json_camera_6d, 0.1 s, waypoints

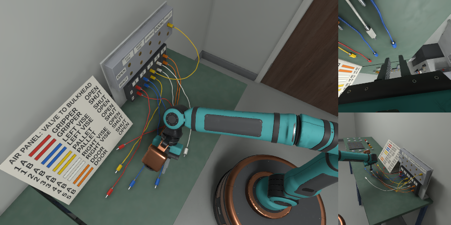R -35 220 813, -28 91 30, 93 34 -16, 24. Camera 897, 2 -49 -87
{"arm": {"position": [-0.035, 0.220, 0.813], "rotation": [0.250, -0.229, 0.941, 0.926, 0.339, -0.164], "gripper": 0.024}}

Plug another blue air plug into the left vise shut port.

{"arm": {"position": [-0.041, 0.243, 0.813], "rotation": [0.235, -0.227, 0.945, 0.935, 0.317, -0.157], "gripper": 0.024}}
